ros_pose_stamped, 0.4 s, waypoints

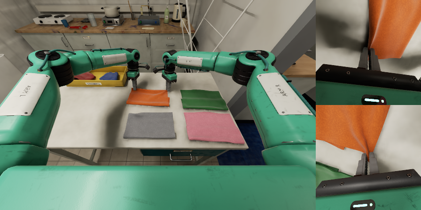R 672 -71 878, -20 0 -98, 88 44 -18, 6. L 676 158 881, -34 3 -94, -93 10 35, 4. Base. Head 0 52. Camera 132 0 1385, 62 0 -79, 0 -100 0
right_pose: {position: {x: 0.6717, y: -0.0715, z: 0.8779}, orientation: {x: -0.526, y: -0.844, z: 0.054, w: 0.085}}
right_gripper: {position: 0.0063}
left_pose: {position: {x: 0.6762, y: 0.1579, z: 0.8814}, orientation: {x: 0.658, y: -0.732, z: -0.128, w: 0.120}}
left_gripper: {position: 0.0042}
base: {forward: 0.0000, left: 0.0000, turn_left: 0.000}
head: {pan: -0.001, tilt: 0.901}

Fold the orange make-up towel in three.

right_pose: {position: {x: 0.6718, y: -0.0712, z: 0.8775}, orientation: {x: -0.526, y: -0.844, z: 0.055, w: 0.085}}
right_gripper: {position: 0.0363}
left_pose: {position: {x: 0.6803, y: 0.1581, z: 0.8805}, orientation: {x: 0.658, y: -0.733, z: -0.128, w: 0.119}}
left_gripper: {position: 0.0362}
head: {pan: 0.000, tilt: 0.901}
